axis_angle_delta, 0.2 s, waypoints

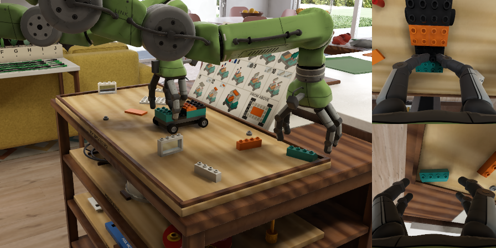R 690 -360 61, 15 6 -99, -33 94 0, 98, tips 18 -57 147, 18 57 147, -18 57 147, -18 -57 147. L 502 -49 78, 0 0 -100, 2 -100 0, 8, tips 19 10 145, 18 -15 146, -18 -58 147, -18 57 146. Base. Camera -13 -950 404, 50 80 -34, 85 -53 1

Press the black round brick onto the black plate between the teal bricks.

right position: 0.0 0.0 0.0; gripper: 9.8; thumb: 0.0 0.0 0.0; index: 0.0 0.0 0.0; middle: 0.0 0.0 0.0; ring: 0.0 0.0 0.0
left position: 0.0 0.0 -0.5; rotation: 0.23 0.96 0.14 0.1; gripper: 0.0; thumb: 0.0 -2.7 -1.6; index: 0.0 4.1 -2.7; middle: 0.0 0.0 0.0; ring: 0.0 0.0 0.0
base: 0.0 0.0 0.0
